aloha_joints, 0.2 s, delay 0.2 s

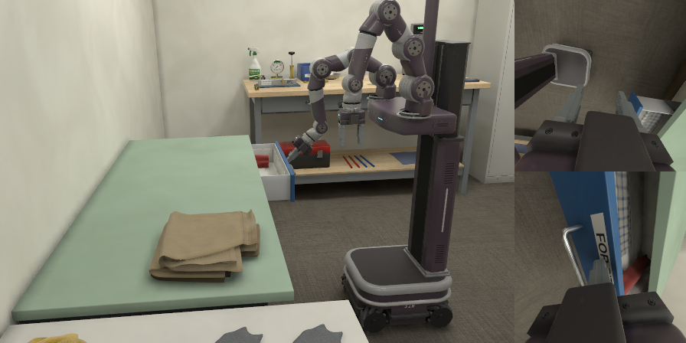R joints 1 58 35 96 0 -53 -90, 501 -191 94, 70 0 -72, 72 0 70, 0. L joints 7 18 9 136 0 18 82, 318 220 289, -1 0 -100, 100 -1 -1, 60. Torso joints 712. Base. Camera 816 1897 759, -7 -94 -32, -100 9 -2
[0.122, 0.310, 0.160, 2.375, 0.007, 0.311, 1.436, 0.64, 0.009, 1.009, 0.609, 1.673, -0.007, -0.922, -1.573, 0.00, 0.712, 0.000, 0.000, 0.000]

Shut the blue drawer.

[0.121, 0.313, 0.159, 2.372, 0.007, 0.313, 1.437, 0.64, 0.005, 1.058, 0.543, 1.562, 0.004, -0.829, -1.571, 0.00, 0.712, 0.000, 0.000, 0.000]
